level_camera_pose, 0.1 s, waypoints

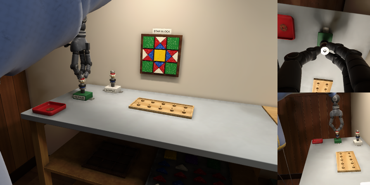R -277 206 900, -1 100 0, 26 1 97, 11, tips 0 -18 176, 15 16 178, -15 15 177. Camera 331, 1 31 95, 100 -3 0
R431551475499600500526501597011t500500500i500500500m500500500

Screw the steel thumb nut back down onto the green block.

R431551475499600500521501598013i500502500m500502500
